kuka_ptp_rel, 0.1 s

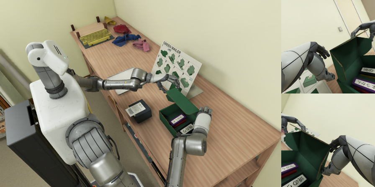R joints 8 44 -24 123 30 -28 25, 608 -194 187, 47 48 -74, 70 31 65, 68, tips 12 9 134, 25 93 136, 7 93 136, -12 94 131. L joints 22 39 -39 117 26 -28 30, 632 68 189, 38 -55 -75, -63 43 -64, 66, tips 12 -10 134, 25 -92 135, 7 -93 135, -12 -92 131. Torso joints 798. Base. Camera 92 -659 1016, 30 67 -68, 85 -51 -13

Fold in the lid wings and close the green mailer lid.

R: GRIP(67.7)
L: PTP_REL {A1 0.04, A2 -0.50, A3 -0.06, A4 0.11, A5 -0.48, A6 -0.46, A7 0.15}
L: GRIP(69.4)
